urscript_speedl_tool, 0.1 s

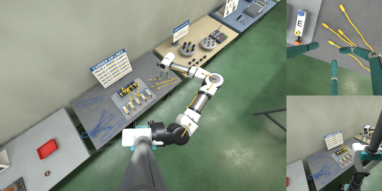R 198 932 566, -5 100 -3, 88 6 48, 45, tips 0 -47 200, 17 10 200, -17 10 200. Base. Head -2 69. Camera 1140, 0 93 36, 100 0 0

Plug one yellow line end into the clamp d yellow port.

speedl(in_tool([-0.010, 0.021, 0.004, 0.02, 0.01, 0.00]), a=5)
rq_move(190)
set_thumb([0.000, 0.000, 0.000])
set_index([0.000, 0.000, 0.000])
set_middle([0.000, 0.000, 0.000])
set_base([0.000, -0.232, 0.27])
set_head([0.00, 0.00])
